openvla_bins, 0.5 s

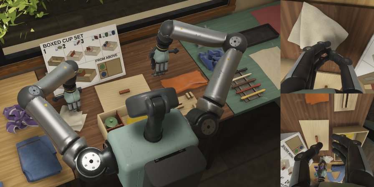R 76 -117 1773, -18 66 73, 42 72 -54, 24, tips 0 -22 145, 23 20 146, 0 20 146, -23 20 147. L -345 71 1844, -3 64 77, -43 -71 56, 0, tips 0 5 145, 23 0 145, 0 -7 149, -23 4 145. Base. Camera 1554, 5 -62 -78

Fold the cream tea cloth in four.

128 128 128 128 128 128 50 128 128 128 128 128 128 128 128 128 128 128 128 128 128 127 128 128 128 1 128 135 130 128 125 129 128 123 129 128 123 130 128 128 128
